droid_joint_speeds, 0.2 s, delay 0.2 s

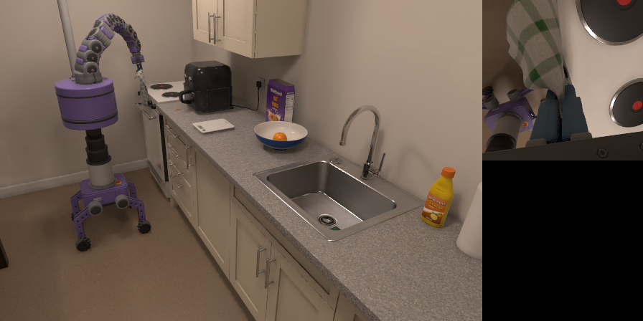R joints -17 17 -26 14 26 20 147, 456 446 1075, 13 -2 -99, 98 -13 14, 8. Torso joints 232. Base. Camera -144 -2327 1674, 43 78 -45, 88 -48 2

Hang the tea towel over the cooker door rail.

[-0.01, 0.01, -0.01, 0.08, 0.08, -0.11, -0.13, 0.95, 0.000, 0.000, 0.000, 0.00]
